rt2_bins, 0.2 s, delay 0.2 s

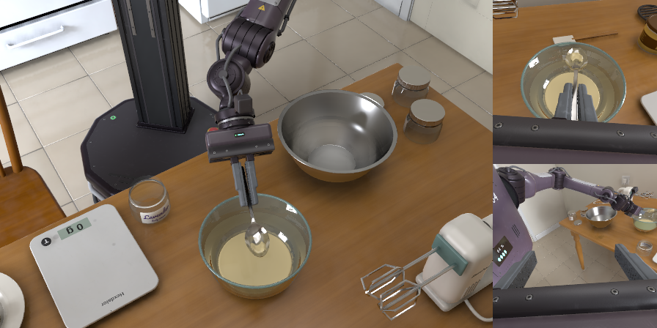R 321 -112 1169, -9 95 -30, 99 7 -9, 110. L 666 472 887, 77 32 -55, 38 -92 0, 7. Camera 1225 595 1619, -65 -15 -75, -21 98 -1

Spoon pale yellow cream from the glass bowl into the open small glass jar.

0 128 128 128 128 128 128 0 129 128 128 128 128 128 254
